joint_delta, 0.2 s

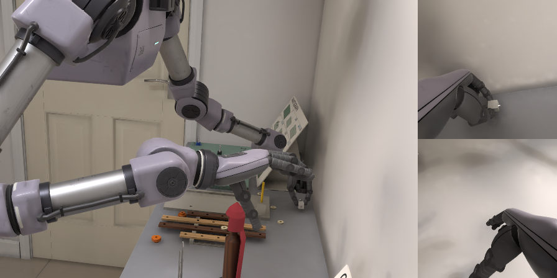R joints -35 30 140 -161 20 168, 351 -149 346, 70 8 -71, 60 48 64, 96, tips 15 -12 123, 26 105 124, 5 106 125, -16 106 122, -40 102 103. L joints 9 31 53 62 -28 -15, 477 530 32, 17 -25 -95, -94 -34 -8, 3, tips 13 -33 124, 21 -58 125, 5 -44 67, -11 -40 59, -27 -38 54. Torso joints 579. Base. Camera 296 -897 690, -9 95 -31, 99 11 6

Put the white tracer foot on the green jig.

R499504502493500510500i500500500m500500500r500500500 L395503644291516788497t506480492i499518492m500500497r500500499l500499498
